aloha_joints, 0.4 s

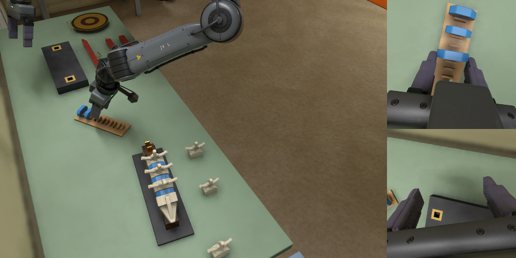R joints -32 11 26 124 -58 -57 -123, 302 -362 210, 41 0 -91, -16 -98 -7, 94. L joints 26 25 -75 84 -37 -31 31, 329 -2 70, 7 -41 -91, -99 -17 1, 46. Torso joints 786. Base. Camera 849 683 809, -59 -36 -72, -52 85 0
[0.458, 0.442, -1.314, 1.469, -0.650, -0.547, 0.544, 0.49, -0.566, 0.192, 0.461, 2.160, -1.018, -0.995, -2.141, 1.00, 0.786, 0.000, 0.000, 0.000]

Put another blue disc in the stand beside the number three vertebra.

[0.369, 0.540, -1.185, 1.670, -0.656, -0.783, 0.875, 0.34, -0.566, 0.192, 0.460, 2.161, -1.018, -0.996, -2.141, 1.00, 0.786, 0.000, 0.000, 0.000]
